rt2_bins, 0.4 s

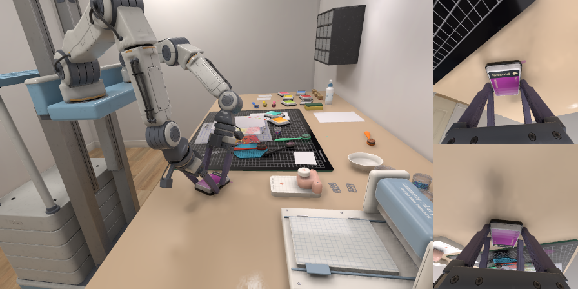R 674 -280 15, 25 43 -87, -87 50 0, 71. L 692 -248 26, -24 -41 -88, 86 -51 0, 67. Camera 840 -888 420, -18 90 -39, 98 16 -8

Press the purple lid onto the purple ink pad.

0 128 128 128 128 128 128 0 129 128 132 127 128 128 0
